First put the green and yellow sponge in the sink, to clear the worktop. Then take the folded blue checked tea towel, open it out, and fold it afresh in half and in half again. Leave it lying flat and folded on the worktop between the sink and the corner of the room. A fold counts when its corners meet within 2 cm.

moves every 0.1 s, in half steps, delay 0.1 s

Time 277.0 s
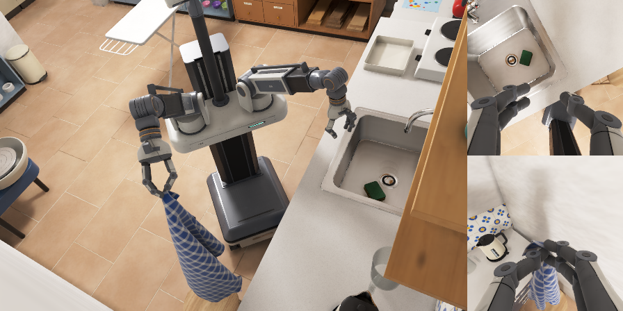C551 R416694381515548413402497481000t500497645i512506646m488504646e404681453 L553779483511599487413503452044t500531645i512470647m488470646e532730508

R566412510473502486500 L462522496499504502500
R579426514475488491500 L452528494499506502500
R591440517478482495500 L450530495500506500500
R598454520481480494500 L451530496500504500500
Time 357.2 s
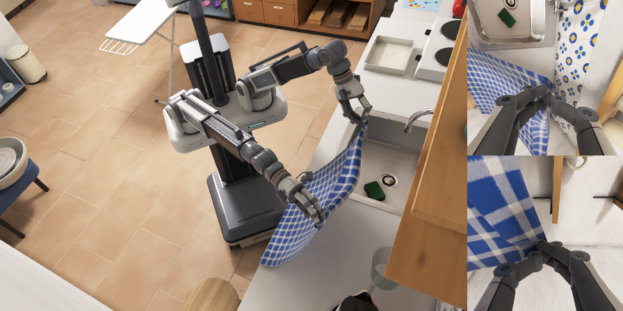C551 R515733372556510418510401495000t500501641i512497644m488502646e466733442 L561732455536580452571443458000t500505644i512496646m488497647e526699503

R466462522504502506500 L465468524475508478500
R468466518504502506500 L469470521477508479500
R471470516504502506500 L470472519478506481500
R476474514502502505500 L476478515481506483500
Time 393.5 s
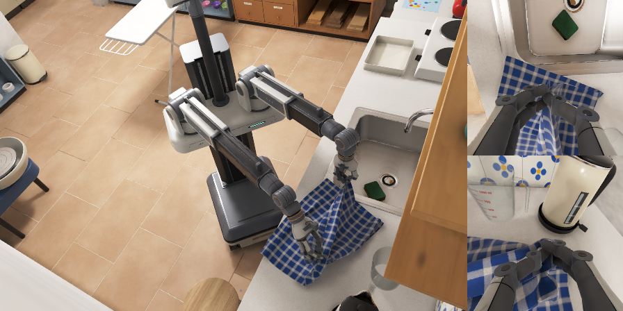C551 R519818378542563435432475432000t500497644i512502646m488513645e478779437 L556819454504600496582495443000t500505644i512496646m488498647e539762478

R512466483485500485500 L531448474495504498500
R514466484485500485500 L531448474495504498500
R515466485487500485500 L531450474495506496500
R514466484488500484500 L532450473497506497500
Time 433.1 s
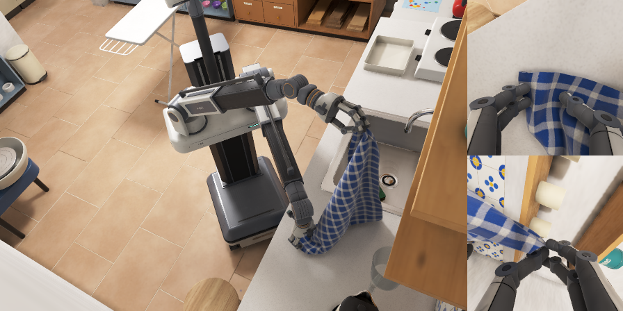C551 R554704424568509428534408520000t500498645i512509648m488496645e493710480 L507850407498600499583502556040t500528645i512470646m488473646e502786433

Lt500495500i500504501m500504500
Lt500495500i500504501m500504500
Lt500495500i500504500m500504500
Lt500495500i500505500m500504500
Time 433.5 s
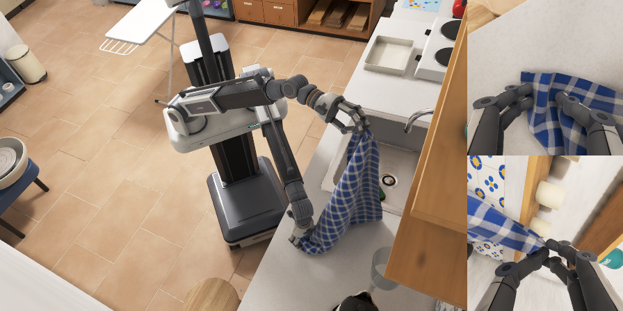C551 R554704424568509428534408520000t500498645i512509648m488496645e493710480 L507850407498600499583502556030t500523645i512474646m488477646e502786433

Lt500495500m500504500
Lt500495500i500504500m500504500
Lt500495500i500504500m500504500
Lt500495500i500504501m500504500
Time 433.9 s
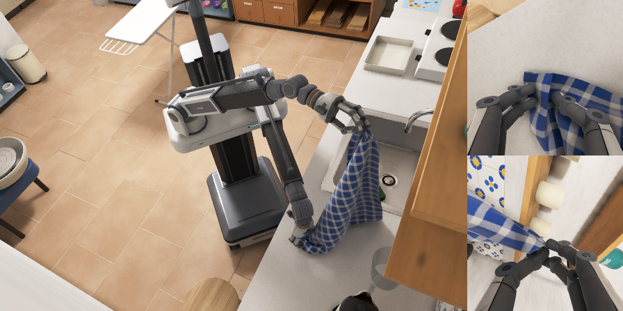C551 R554704424568509428534408520000t500498645i512509648m488496645e493710480 L507850407498600499583502556021t500517645i512478646m488481646e502786433

Lt500495500m500504500
Lt500495500i500503501m500504500
Lt500495500i500504500m500504500
Lt500495500i500504500m500504500
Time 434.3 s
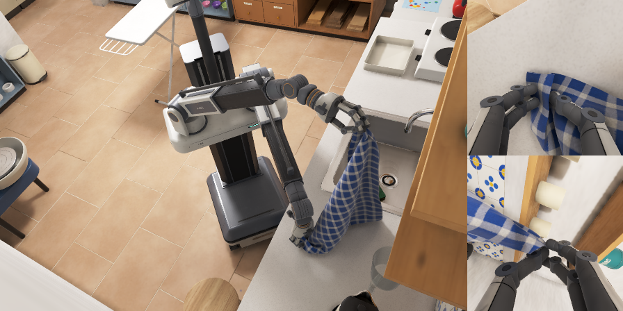C551 R554704424568509428534408520000t500498645i512509648m488496645e493710480 L507850407499600499583502556012t500512645i512481646m488485646e502786433

Lt500495500i500504500m500504500
Lt500495500m500505500
Lt500495500i500503501m500505500
L499504502t500494500i500503501m500505500
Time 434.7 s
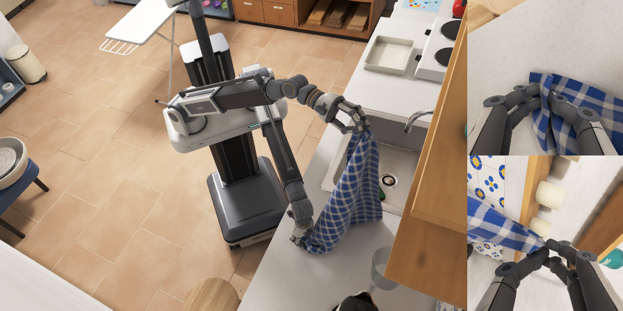C551 R554704424568509428534408520000t500498645i512509648m488496645e493710480 L507850407499600499583502556004t500507646i512485646m488488647e502786433

L499504502t500499499i500504500m500506499
L499504502i500505500m500502499
L499504502i500506500
hold
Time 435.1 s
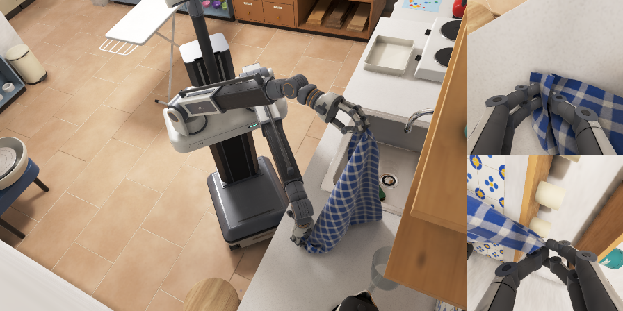C551 R554704424568509428534408520000t500498645i512509648m488496645e493710480 L507850407499600499583502556003t500508647i512486647m488490647e502786433

Lt500493497i500503499m500505498
L501502503t500482491i500511495m500514494
Lt500472483i500518490m500522489
Lt500470480i500521489m500524487
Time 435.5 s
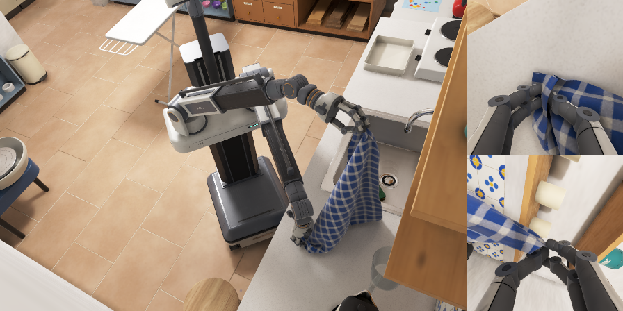C551 R554704424568509428534408520000t500498645i512509648m488496645e493710480 L507850407499600499583502556000t500507646i512489646m488491646e502786433

Lt500472481m500523488
hold
hold
L499502502
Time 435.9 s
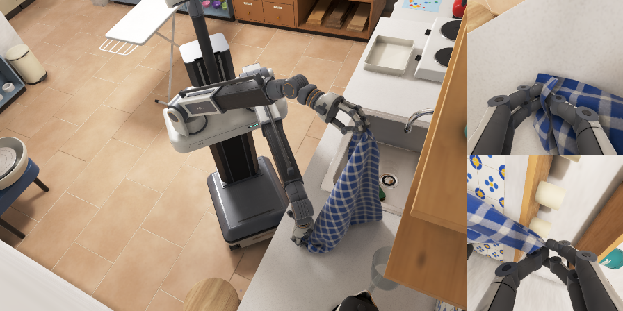C551 R554704424568509428534408520000t500498645i512509648m488496645e494710480 L507850407499600499583502556000t500505645i512490645m488491646e502787433

hold
hold
hold
hold
hold
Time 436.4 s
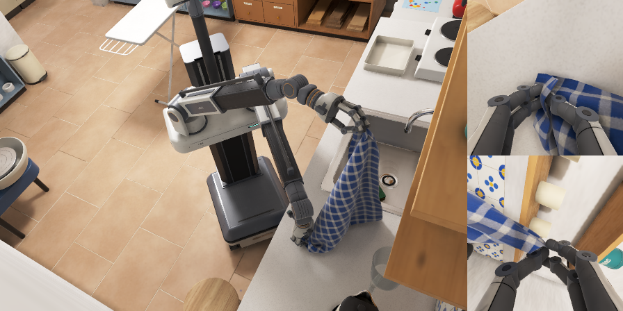C551 R554704424568509428534408520000t500498645i512509648m488496645e493710480 L507850407499600499583502556000t500505645i512490645m488491646e502787433

hold
hold
hold
hold
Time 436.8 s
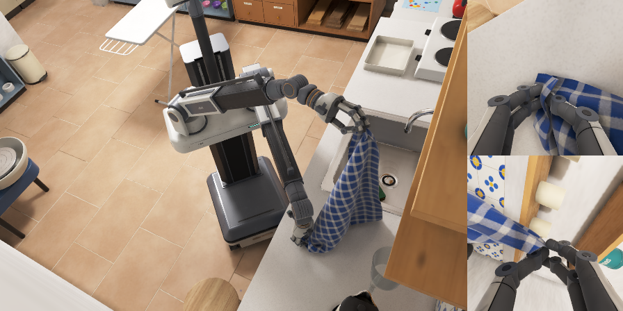C551 R554704424568509428534408520000t500498645i512509648m488496645e493710480 L507850407499600499583502556000t500505645i512490645m488491646e502787433

hold
hold
L498502504499500502500
hold
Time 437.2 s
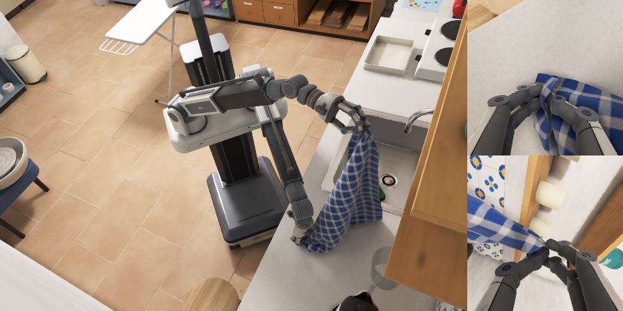C551 R554704424568509428534408520000t500498645i512509648m488496645e493710480 L507850407499600499583502556000t500505645i512490645m488491646e503787433

hold
hold
hold
hold
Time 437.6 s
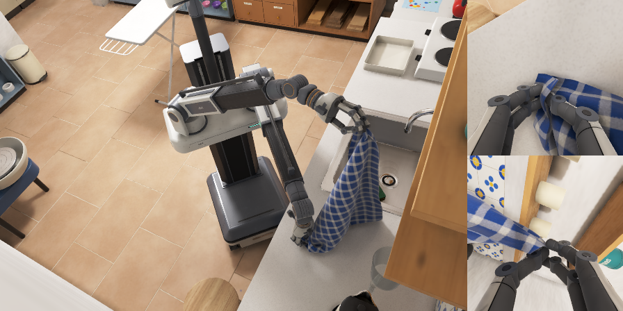C551 R554704424568509428534408520000t500498645i512509648m488496645e494710480 L507850407498600499583503556000t500505645i512490645m488491646e503787433

L499502502499500502500
hold
hold
hold
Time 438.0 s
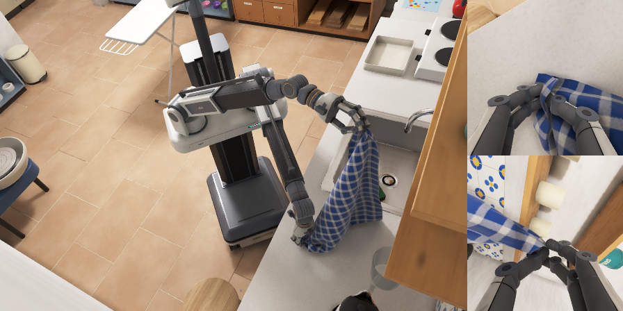C551 R554704424568509428534408520000t500498645i512509648m488496645e494710480 L507850407497600498583504556000t500505645i512490645m488491646e503787433

hold
hold
hold
hold
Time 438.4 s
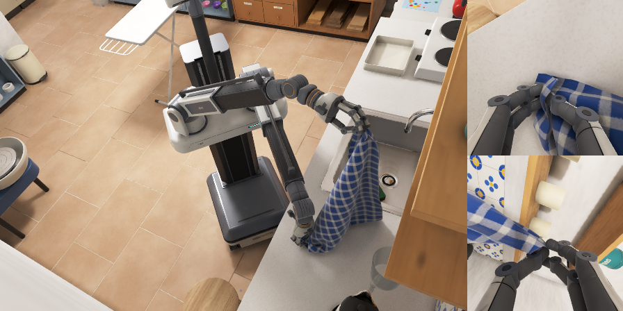C551 R554704424568509428534408520000t500498645i512509648m488496645e493710480 L507850407497600498583504556000t500505645i512490645m488491646e503787433

hold
hold
R488498488503500497500 L494492513492512494500
R473500473509500495500 L489482526483524490500
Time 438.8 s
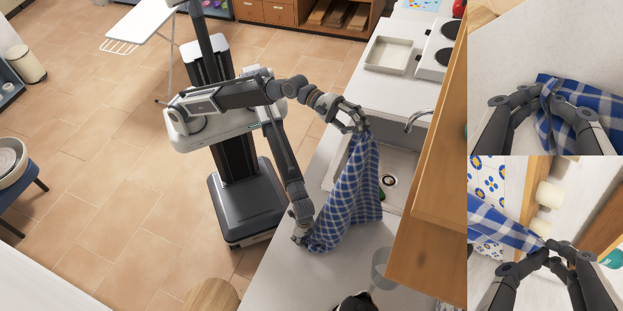C551 R554704424568509428534408520000t500498645i512509648m488496645e493710480 L507850407497600498583504556000t500505645i512490645m488491646e503787433

R456500456515498491500 L483470543474536484500
R446500445519498491500 L479460552467546481500
R439502440522500490500 L481454557463552479500t500473482
R437506441521500492500 L486450555465552480500
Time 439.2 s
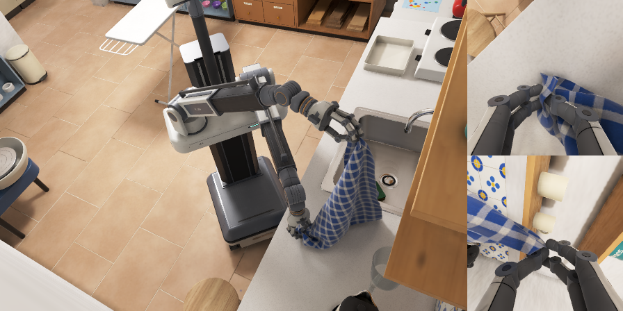C551 R547705415569513429529405512000t500498645i512509648m488496645e487709472 L504845414504598481594503535000t500505644i512490645m488492646e497783450

R429510444518506495500 L492448551477540483500
R420512444513512499500 L496446549492526488500
R412514447511516500500 L500444544501518492500
R409516448508516501500 L505442542503516493500
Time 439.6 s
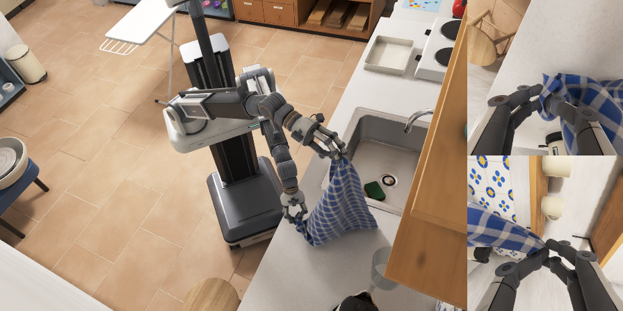C551 R532707402567520428526403498000t500498645i512509648m488496645e476707462 L503835424507593463600495506000t500505644i512490645m488492646e493778471

R408516450510516502500 L505440542503516493500
R410516451510516502500 L505440542503518493500
R410516451510516502500 L505442542503518493500
R410516451509516504500 L507442543503516493500
